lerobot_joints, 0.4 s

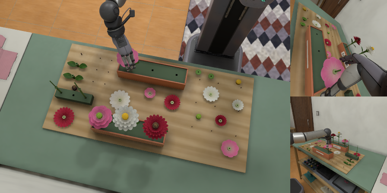R joints 136 103 49 89 -71 -69 -53, 425 -451 931, 1 0 -100, 79 61 1, 81, tips 12 -18 100, 17 94 102, 3 97 101, -11 98 98. Torso joints 765. Base. Camera 885 -263 1859, -31 -8 -95, -22 98 -1
{"j1.pos": 136.0, "j2.pos": 103.2, "j3.pos": 49.3, "j4.pos": 89.4, "j5.pos": -70.6, "j6.pos": -68.8, "j7.pos": -52.8, "grip.pos": 100, "thumb_x.pos": 12.3, "thumb_y.pos": -17.8, "thumb_z.pos": 99.7, "index_x.pos": 17.2, "index_y.pos": 93.6, "index_z.pos": 102.3, "middle_x.pos": 3.4, "middle_y.pos": 97.0, "middle_z.pos": 101.4, "ring_x.pos": -10.8, "ring_y.pos": 97.7, "ring_z.pos": 97.9, "t1.pos": 764.6, "forward.pos": 0.0, "left.pos": 0.0, "turn_left.pos": 0.0}

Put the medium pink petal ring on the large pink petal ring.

{"j1.pos": 137.8, "j2.pos": 101.3, "j3.pos": 53.2, "j4.pos": 93.3, "j5.pos": -73.0, "j6.pos": -71.7, "j7.pos": -43.8, "grip.pos": 100, "thumb_x.pos": 12.4, "thumb_y.pos": -17.4, "thumb_z.pos": 99.4, "index_x.pos": 17.5, "index_y.pos": 96.9, "index_z.pos": 99.5, "middle_x.pos": 3.5, "middle_y.pos": 97.0, "middle_z.pos": 101.3, "ring_x.pos": -10.7, "ring_y.pos": 98.0, "ring_z.pos": 97.8, "t1.pos": 764.6, "forward.pos": 0.0, "left.pos": 0.0, "turn_left.pos": 0.0}
